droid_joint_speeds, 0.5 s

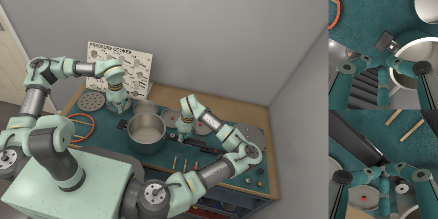R joints 81 53 -77 116 -134 120 96, 442 -264 133, 0 -1 -100, -26 97 0, 12, tips 0 -13 144, 15 4 145, -11 8 145. L joints 100 23 -86 106 -118 117 17, 444 62 226, -1 0 -100, 89 -46 -1, 13, tips 0 15 147, 12 -7 146, -12 -7 146. Torso joints 304. Base. Camera -120 -245 976, 64 10 -76, 24 -97 7

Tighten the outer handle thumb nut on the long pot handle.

[0.04, 0.00, -0.01, 0.00, 0.02, 0.02, -0.07, 0.78, 0.000, -0.015, 0.006, 0.018, 0.012, 0.006, -0.018, 0.010, 0.006, -0.02, 0.00, -0.01, 0.01, -0.01, -0.02, 0.00, 0.91, 0.000, 0.000, 0.000, 0.000, 0.000, 0.000, 0.000, 0.000, 0.000, 0.000, 0.000, 0.000, 0.000]
